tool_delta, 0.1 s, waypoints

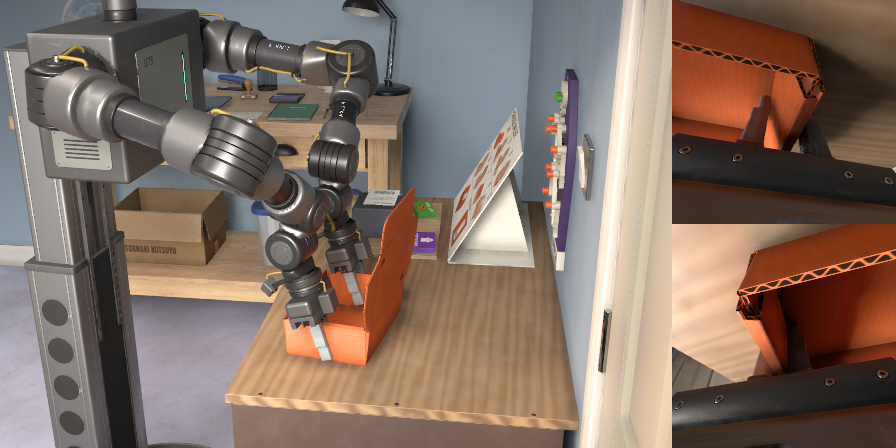R -30 767 1356, 28 96 -10, 34 0 94, 9. L 37 760 1570, 28 96 -10, 34 0 94, 31. Base. Camera 785, -1 36 93, 100 2 0

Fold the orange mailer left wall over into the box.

R501500506500500499499 L499500498501500500494
